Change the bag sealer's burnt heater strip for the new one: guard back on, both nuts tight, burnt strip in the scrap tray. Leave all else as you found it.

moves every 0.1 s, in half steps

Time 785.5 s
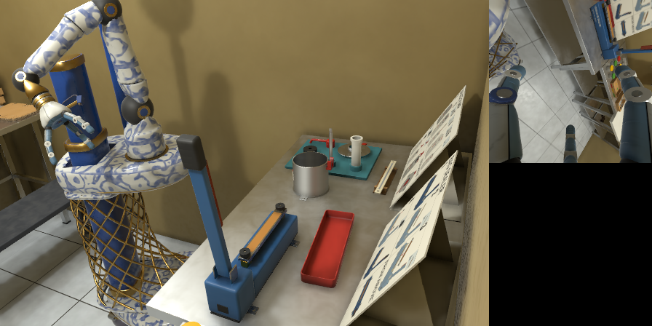C527 R363616534557574464496459409142t500418647i571541647m429541647e386530597

hold
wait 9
B503499500
B509498500
B519497500
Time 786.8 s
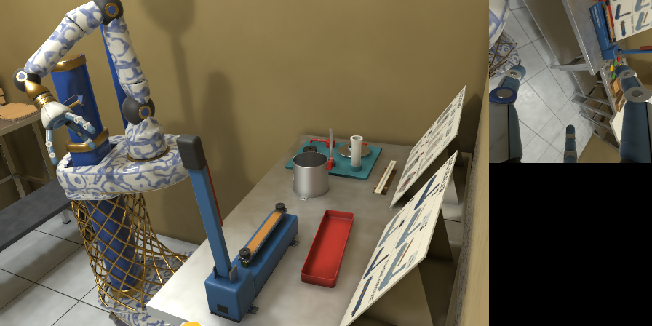C527 R365616533557574464496459409142t500418647i571541647m429541647e388530596

B528495500
B536493500
B542492500
B546491500
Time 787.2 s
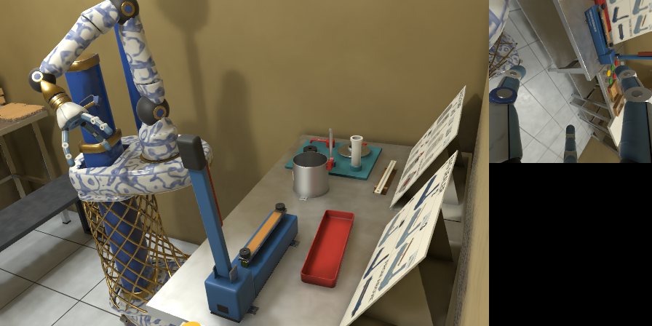C527 R378617529557574464496459409142t500418647i571541647m429541647e401530592

B549490500
B550490500
B549490500
B546491500
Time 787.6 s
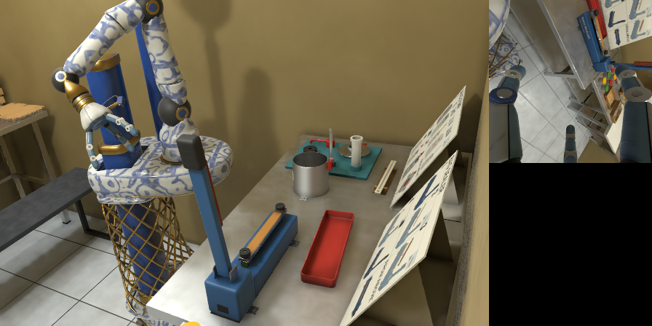C527 R401616521557574464496459409142t500418647i571541647m429541647e421530585

B541492500
B534494500
B525495500
B516497500
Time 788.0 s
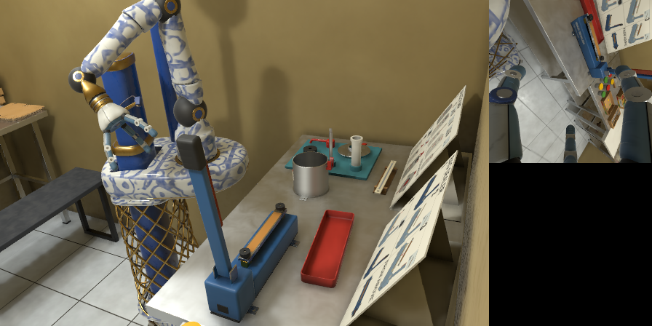C527 R413616517557574464496459409142t500418647i571541647m429541647e435530580

hold
hold
hold
hold
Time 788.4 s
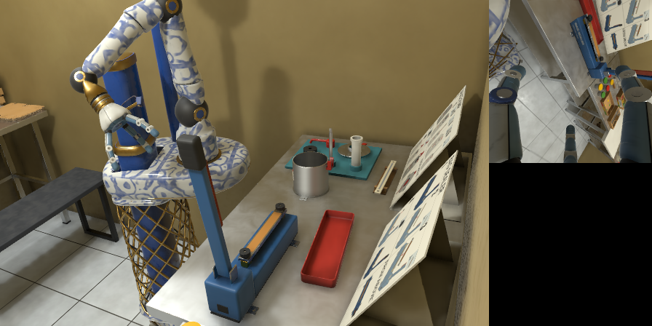C527 R414616516557574464496459409142t500418647i571541647m429541647e437530579

hold
hold
hold
R504500499503500500500
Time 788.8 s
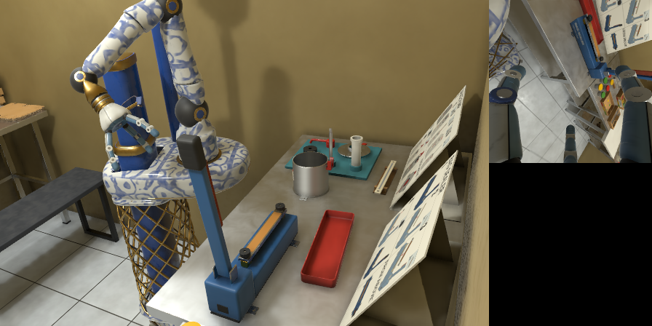C527 R414617516557574464496459409142t500418647i571541647m429541647e437530579

R509502495507502499500
R516506492513504500500
R525510490520506499500
R534512488526508500500
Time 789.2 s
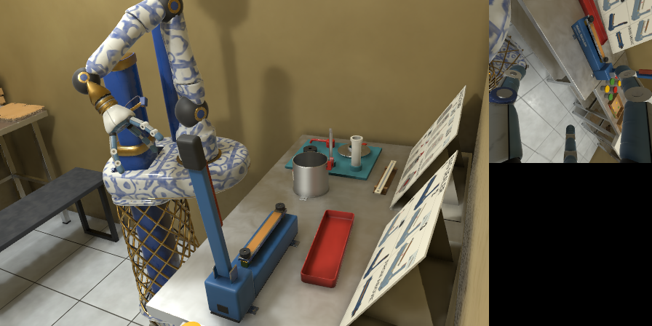C527 R417618515557577469493467406142t500418647i571541647m429541647e437530579

R541514484531510503500
R550516482534512506500
R556516480534516510500
R562516480534520513500
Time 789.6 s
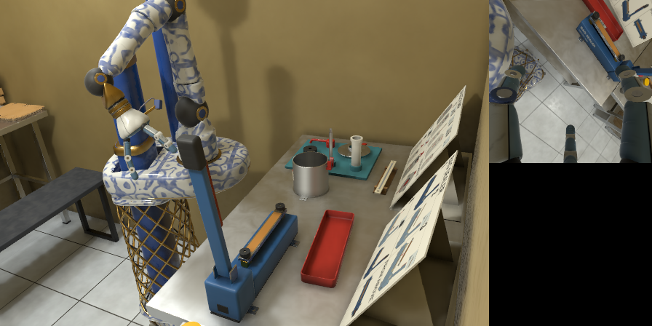C527 R428622512549586486484493402142t500418647i571541647m429541647e439530579

R566514479534522516500e508500506
R573512479531526519500e505500506
R580510478525528521500e506500508
R584508480519530523500e508498509
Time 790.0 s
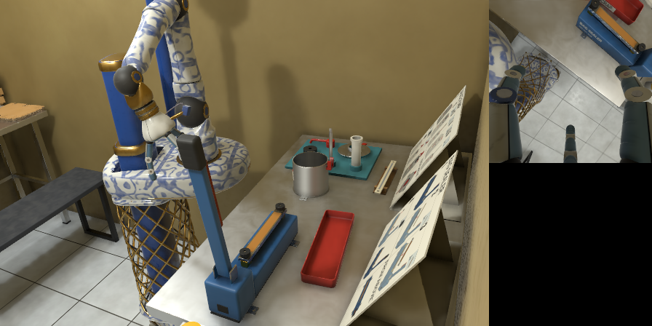C527 R441625508537593496468509406142t500418647i571541647m429541647e441530580

R588504482512532521500e508500509
R593500483505534519500e506500511
R595496487498532517500e505500512
R597494492495532512500e502500512
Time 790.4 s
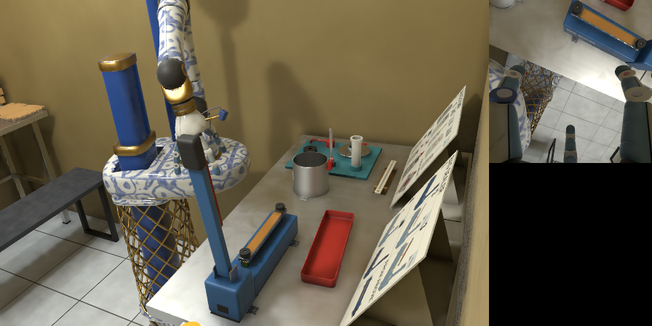C527 R462625504519598494444506417142t500418647i571541647m429541647e442530582

R600492498492530506500e499500511
R601488503490528503500e498500510
R594486508489526499500e498500510
R587486511488524495500e495500509
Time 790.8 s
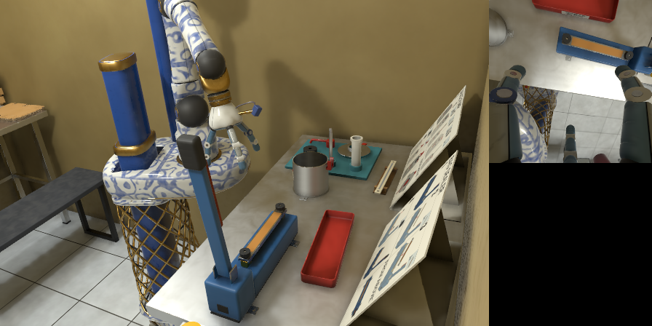C527 R482623505514598484428499430142t500418647i571541647m429541647e442530583

R580488515490520490500e494500508
R568488517492516491500e495500507
R555490517494512492500e497500505
R543492514495508491500e495500504
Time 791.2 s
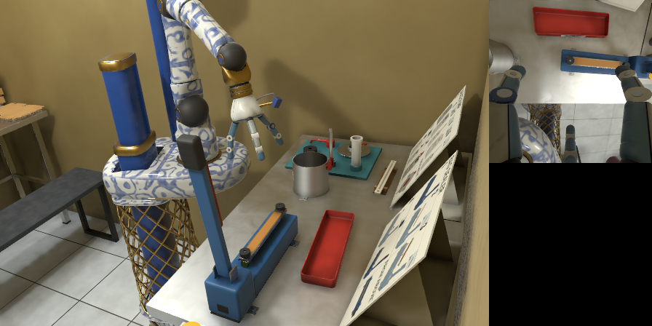C527 R496621508517596476421499439142t500418647i571541647m429541647e442530584

R529494510498504494500
R514496504499502496500
hold
hold
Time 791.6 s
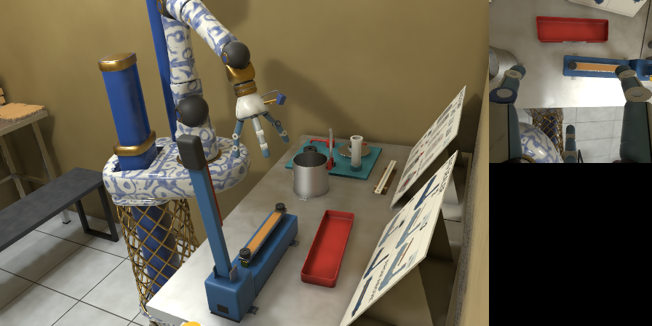C527 R499620509519595475420500440142t500418647i571541647m429541647e441530585

R502502496502510499500t500502500i498499500m502499500
R506504492505518496500t500508500i493496500m507496500
R510504490506520495500t500512500i490494500m510494500
R507504489506522495500t500511500i491495500m509495500
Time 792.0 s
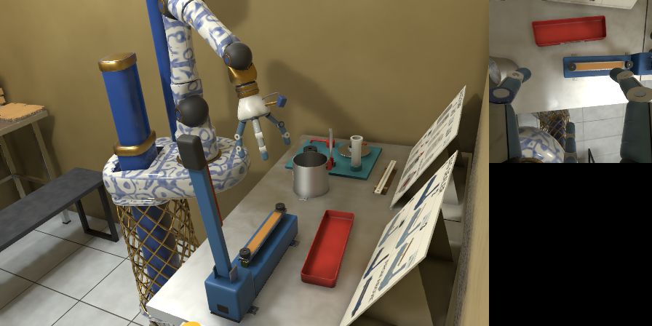C527 R500621507518595476414504450128t500428647i562536647m438536647e443530583

R507506489507522496500t500508500i491495500m509495500
R508508488507524496500t500506500i491495500m509495500
R510512487507526496500t500505500i491495500m509495500
R511514488507528496500t500505500i491495500m509495500
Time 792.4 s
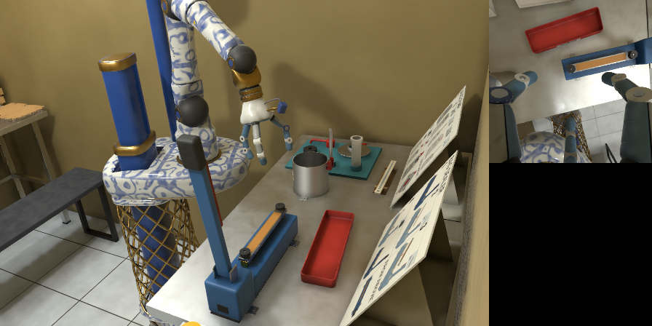C527 R501623505516596478406508467106t500436647i552530647m448530647e446530579

R511520485510530497500t500507500i491495500m509495500
R514528483514534499500t500508500i491494500m509494500
R518544478520544502500t500508500i490494500m510494500
R518558475524552507500t500508500i490494500m510494500
